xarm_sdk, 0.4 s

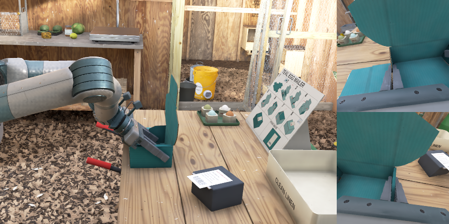R 693 -122 893, 77 -5 -64, -7 -100 0, 9. L 689 78 875, 81 -5 -58, -7 -100 0, 3. Base. Camera 443 -1368 1510, 19 92 -33, 98 -19 5
right.set_servo_cartesian([693.5, -121.9, 892.5, 179.8, -50.6, -3.7])
right.set_gripper_position(62)
left.set_servo_cartesian([689.3, 78.5, 875.3, 180.0, -54.6, -3.7])
left.set_gripper_position(19)
base.move(0.0, 0.0, 0.0)

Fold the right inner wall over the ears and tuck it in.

right.set_servo_cartesian([695.8, -121.0, 867.4, 179.7, -54.4, -3.4])
right.set_gripper_position(49)
left.set_servo_cartesian([688.7, 76.3, 876.2, 180.1, -55.1, -4.0])
left.set_gripper_position(29)
base.move(0.0, 0.1, 0.0)
